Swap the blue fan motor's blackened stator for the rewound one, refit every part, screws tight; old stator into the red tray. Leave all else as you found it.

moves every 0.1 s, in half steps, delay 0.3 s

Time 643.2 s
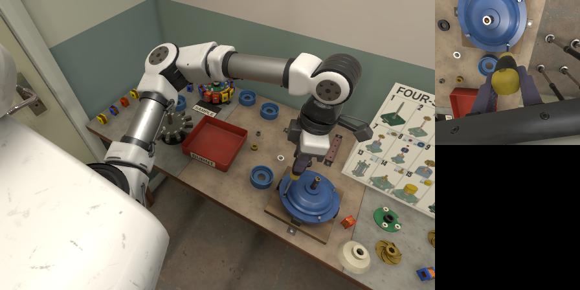C551 R546625332500600500451500413030e470589376

R502498500498618500500e502502500
R502500498500618500500e502502500
R502500498500620500500e498494498
R500500498500620500500e502500500
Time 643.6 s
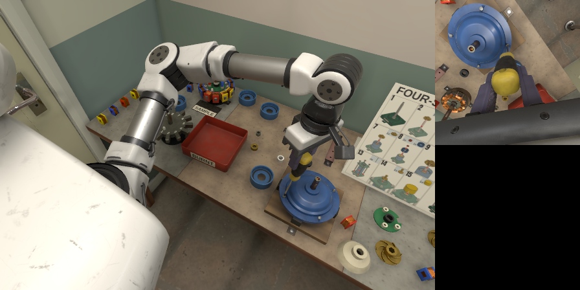C551 R546625331500600500405500470030e470589376

R500500500498620500500e500498500
R500502498498612500500e502502500
R500508498500572500500
R500514498500520500500
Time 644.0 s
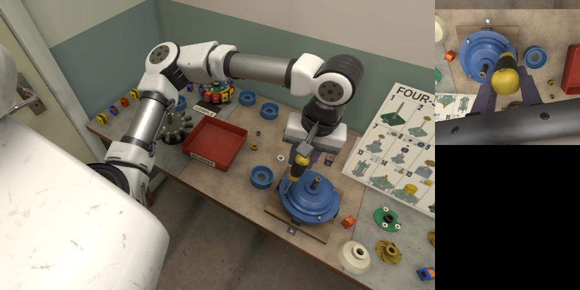C551 R546625331500600500421500561030e470589376

R500512502500458500500
R500508502500410500500
R500508504500384500500e486472493
R500508502502378500500e487470491
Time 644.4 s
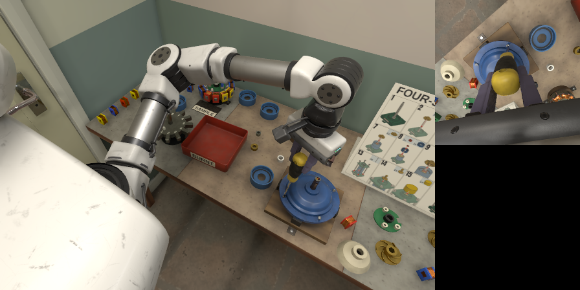C551 R546626331500600500434500575030e470589376

R498508502502378500500e485466489
R498508502502378500500e490484495
R498508502500378500500e496498500
R498508502500378502500e498502502
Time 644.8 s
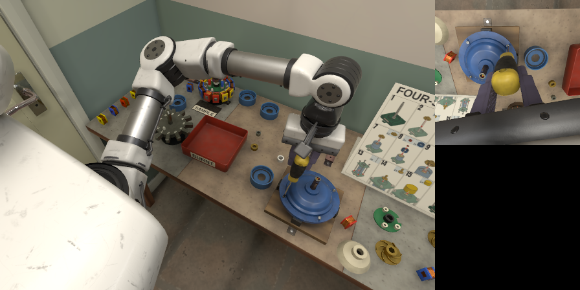C551 R546626331500600500400500502030e467582374

R498508502502378502500e500504502
R498508500502378502500e498498500
R498508500502378502500e498500500
R498508500502378500500e496494498
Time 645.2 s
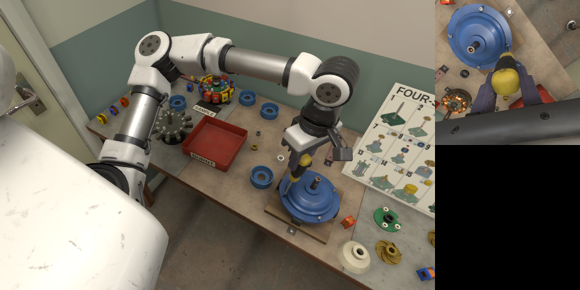C551 R546626331500600500425500433030e466582374

R498508500502378500500e500504502
R498508500502378502500e500502502
R498508500502378502500e502502500
R498508498502378502500e502502500
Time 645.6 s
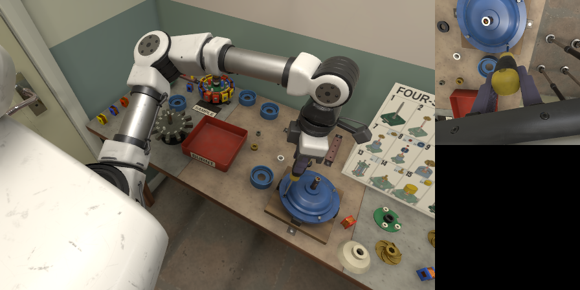C551 R545626331500600500512500401030e466581373

R500508498502378502500e500498500
R500508498500378502500e504502500
R500506498500378502500e502498498
R500506498500378502500e502500500
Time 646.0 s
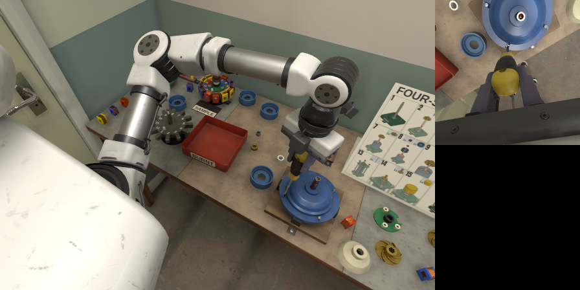C551 R545626331501600500576500436030e466581373

R502508500500378502500e504504500
R502506500500386502500e500492496
R502506500500426502500
hold
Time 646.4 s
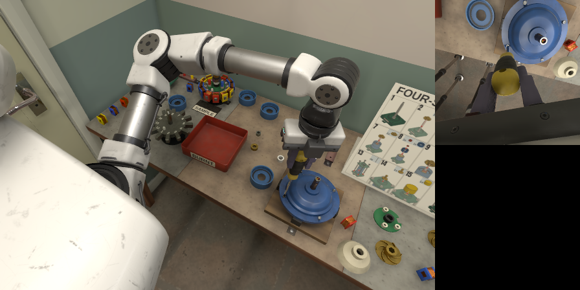C551 R546626331500600500597500526030e466581373

R498508500500494500500
hold
hold
R500500500
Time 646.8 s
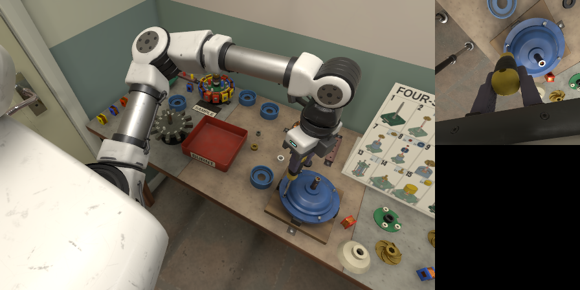C551 R546626330500600500583500555030e466579372

R500492500500506502500
R500490500500546502500
R498492500500590500500
R500498500500614500500e521552517
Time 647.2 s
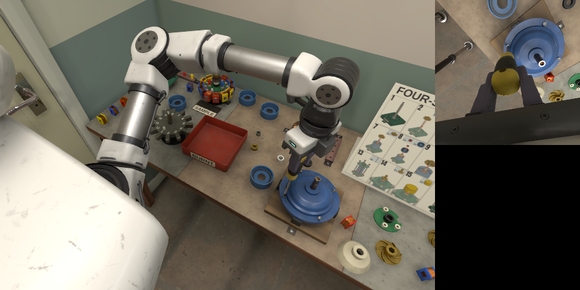C551 R546626331500600500583500555030e466578372

R500500500500620500500
R498502502498620500500e511536511
R498500502498618500500e504514504
R498500502500618500500e496496500
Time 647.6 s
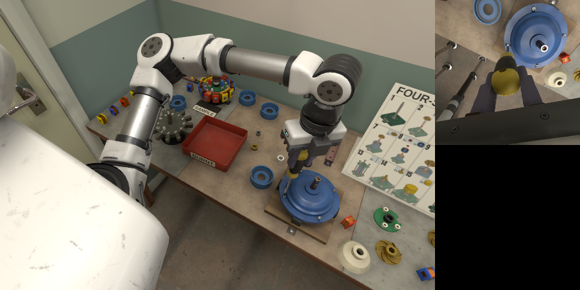C551 R546624331500600500599500484030e469587375

R500500502500620500500e500500500
R502500502498620500500e498498500
R502500502498620500500e500504502
R502500502498620500500e496494500
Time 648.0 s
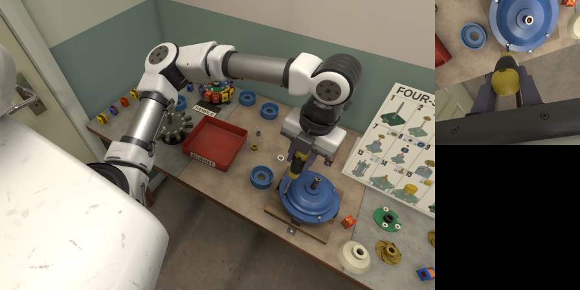C551 R545625331500600500562501421030e470589376

R502500500498620500500
R502500500498618500500e498498500
R502500500500620500500
R502498502500620500500e498494498
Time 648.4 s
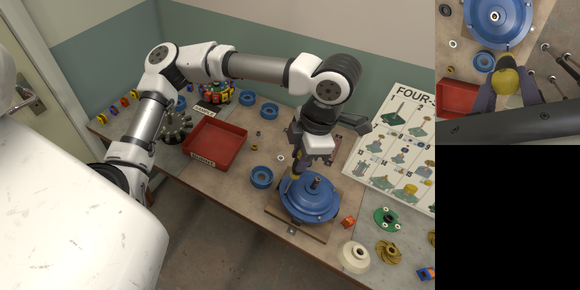C551 R546624331500600500470500404030e470589376

R502500500498620500500e500498500
R502500500498618500500e498492498
R502500498498620500500e502502500
R502500498500620500500e500500500
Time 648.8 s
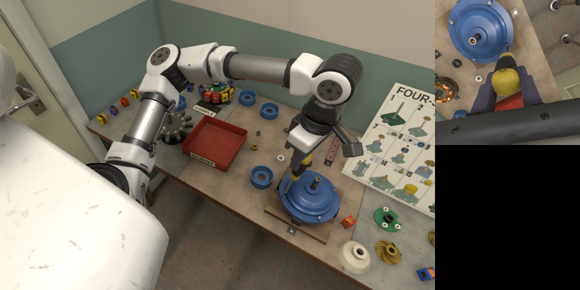C551 R546625332500600500408500460030e470589376

R500500498500620500500e502506502
R500500498498620500500e500500500
R500502498498612500500e500500500
R500508500500572500500
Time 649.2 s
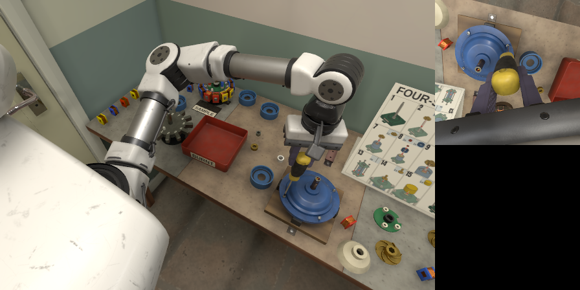C551 R546625331500600500406500533030e471589376

R500514500500520500500e498498500
R500512500500458500500
R500506502500408500500
R500506502502384500500
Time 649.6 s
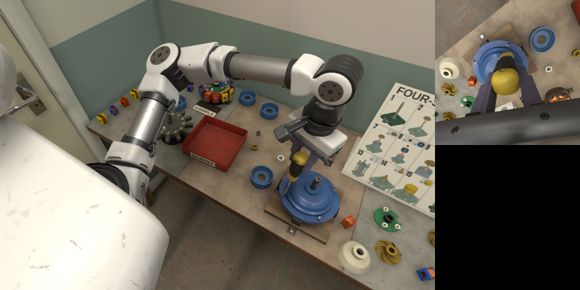C551 R546626331500600500443500582030e470589376

R500506502502380500500e485464489
R498506502502378500500e490484495
R498506502500378500500e496502502
R498506502500378500500e496500500
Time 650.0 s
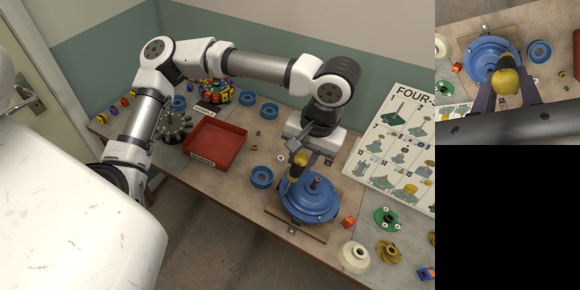C551 R546626331500600500403500524030e467582373

R498506502502378500500e500504502
R498506500502378502500e498498500
R498506500502378502500e500504502
R498506500502378500500e500504502
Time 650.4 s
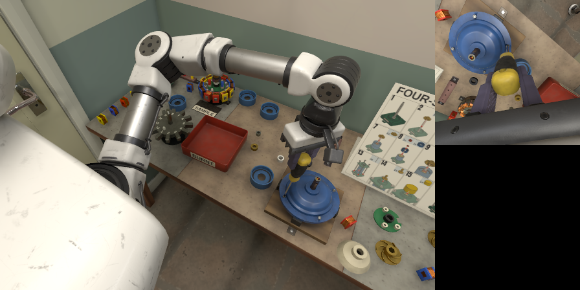C551 R546626331500600500413500451030e466581373

R498506500502378500500e498502502
R498506500500378500500e500504502
R498506498502378502500e498498500
R500506498502378502500e502504502
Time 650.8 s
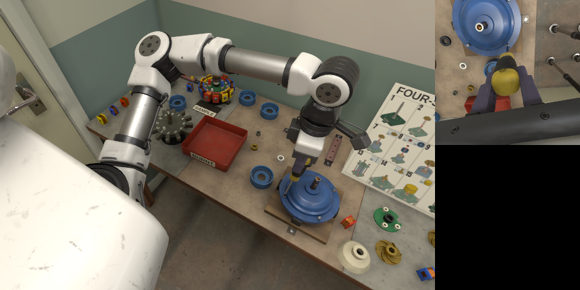C551 R546626331500600500480500402030e466581374

R500506498502378502500e498490496
R500506498500378502500e500498500
R500506498500378500500e504508502
R500506498502380500500e504506502
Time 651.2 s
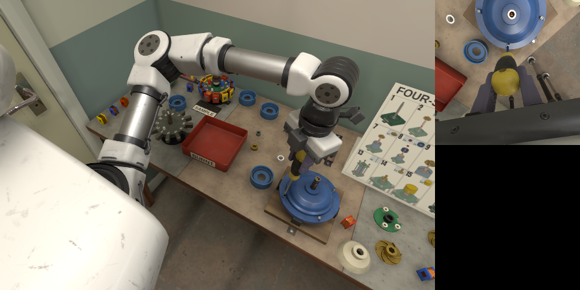C551 R546626331500600500569500428030e466581373

R502506498500380502500e500494496
R502506500500378502500e498492496
R502506500500386500500e500498498
R500506500500426500500
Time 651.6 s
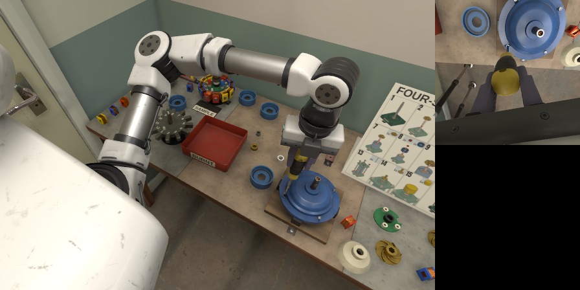C551 R546626331500600500600500504030e466580373

R500506500500468500500
hold
hold
R500500500
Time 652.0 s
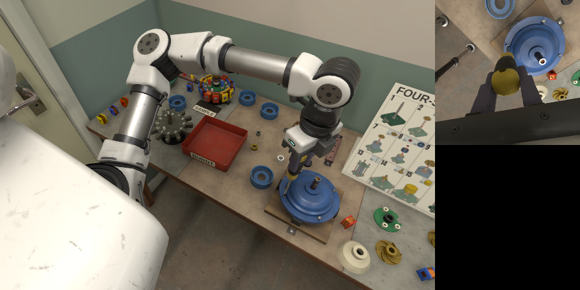C551 R546626331500600500584500555030e466579373

R500492500500508502500
R498490500500548500500e512520507
R498494498500590500500e517540515
R498500500500614500500
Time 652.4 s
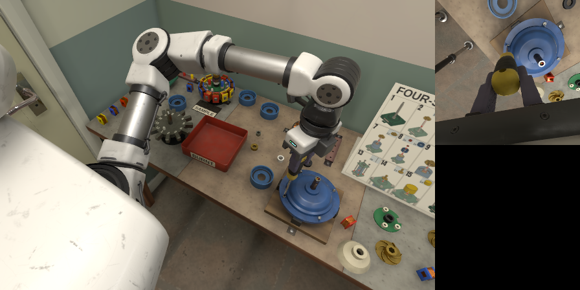C551 R546625331500600500584500554030e466579372

R498500502500618500500
R498500502498620500500e506518504
R500500502498620500500
R500500502500620500500e500502500
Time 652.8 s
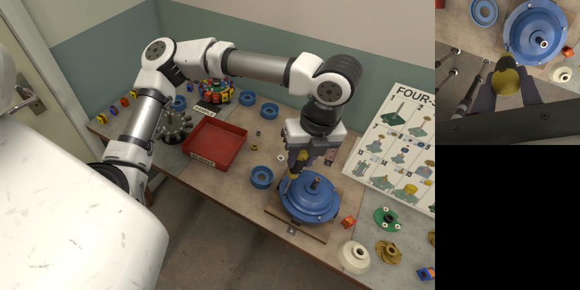C551 R545624331500600500599500484030e469588375

R500500502500618500500e498498500
R500500502500618500500e496494500
R502498502498620500500e500504502
R502500502498620500500e500500500
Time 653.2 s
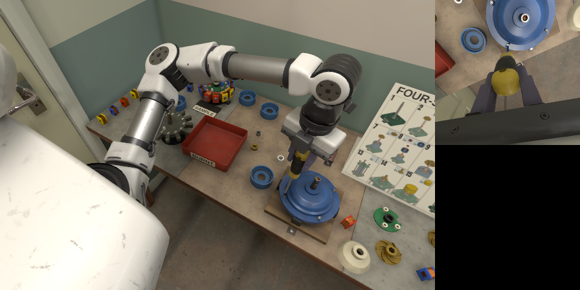C551 R545625331500600500553501415030e470589376

R502500502498620500500e500496498
R502500500498620500500e500500500
R502500500498620500500e500500500
R502500500500620500500e502502500
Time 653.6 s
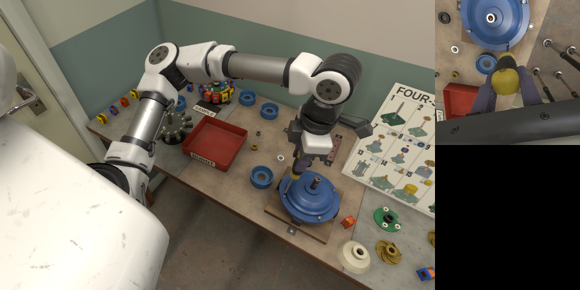C551 R546624332500600500460500408030e469589376

R502500500500618500500e498492498
R502500500498620500500e504504500
R502498500498620500500e500498500
R502500498498620500500e506506500
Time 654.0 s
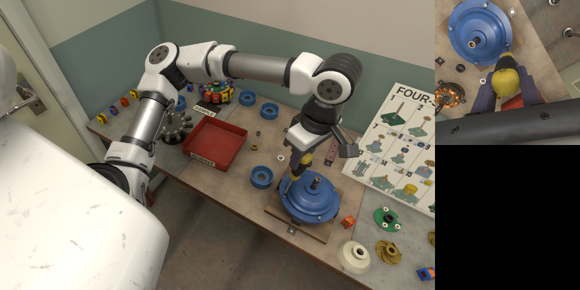C551 R546625331500600500409500460030e470588375

R502500498500618500500e502496498
R500502498500620500500e504506500
R500502498500612500500e498492498
R500508498498572500500
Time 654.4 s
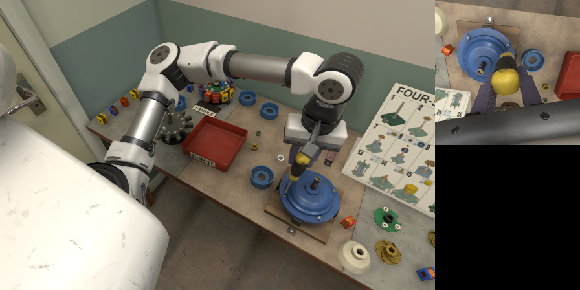C551 R547624331500600500415500552030e471589375

R500512500500520500500e494494500
R500512502500462500500e488484497
R500508502500418500500e488480495
R500508502502394500500e488478495
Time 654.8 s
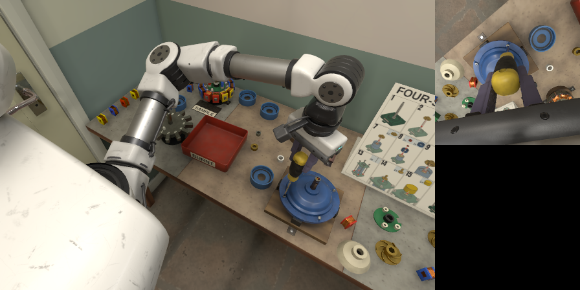C551 R546626331500600500440500580030e470588375

R500506502502388500500e487468491
R498506502500388500500
R498506502500388500500e492488495
R498506502502388500500e502512504
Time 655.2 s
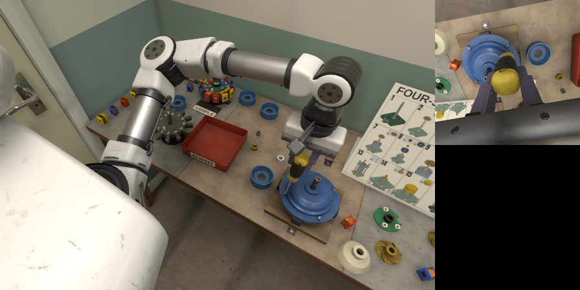C551 R546626331500600500404500530030e468583374

R500506502502396502500e504510504
R500506502500432502500
R498506500500472500500
hold
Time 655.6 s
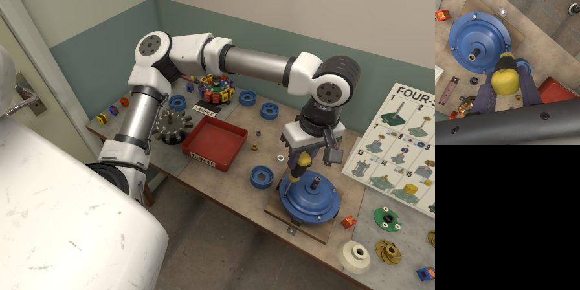C551 R546626331500600500411500455030e467582374

hold
R500500500
R500492500
R500488500
